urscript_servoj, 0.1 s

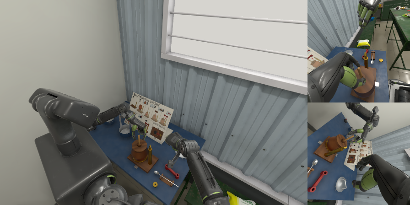R joints 90 61 -91 119 95 -39 -41, 461 -123 284, 44 11 -89, 1 99 12, 40, tips 15 19 124, 24 74 126, 6 74 125, -10 40 66, -22 39 59. L joints 29 38 -25 117 77 -81 10, 390 104 211, -31 -32 -89, -71 71 -1, 25, tips 15 -19 125, 15 -74 126, 6 -44 72, -10 -41 63, -22 -39 57. Torso joints 457. Base. Camera 6 -424 961, 56 59 -58, 73 -68 2
servoj([1.5732, 1.0581, -1.5816, 2.0694, 1.6611, -0.6880, -0.7223]) # right
rq_move(149) # right
set_thumb([0.015, 0.019, 0.124]) # right
set_index([0.024, 0.074, 0.126]) # right
set_middle([0.006, 0.074, 0.125]) # right
set_ring([-0.010, 0.040, 0.066]) # right
set_little([-0.022, 0.039, 0.059]) # right
servoj([0.5100, 0.6709, -0.4308, 2.0359, 1.3515, -1.4196, 0.1727]) # left
rq_move(187) # left
set_thumb([0.015, -0.019, 0.125]) # left
set_index([0.015, -0.074, 0.126]) # left
set_middle([0.006, -0.044, 0.072]) # left
set_ring([-0.010, -0.041, 0.063]) # left
set_little([-0.022, -0.039, 0.057]) # left
set_torso([0.457])
set_base([0.000, 0.000, 0.0000])

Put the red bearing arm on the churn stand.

rq_move(148) # right
set_little([-0.021, 0.039, 0.059]) # right
servoj([0.5230, 0.6724, -0.4275, 2.0404, 1.3618, -1.4300, 0.1844]) # left
rq_move(190) # left
set_thumb([0.015, -0.020, 0.125]) # left
set_middle([0.006, -0.043, 0.073]) # left
set_ring([-0.010, -0.040, 0.066]) # left
set_little([-0.021, -0.039, 0.059]) # left
set_base([0.000, 0.000, -0.0001])
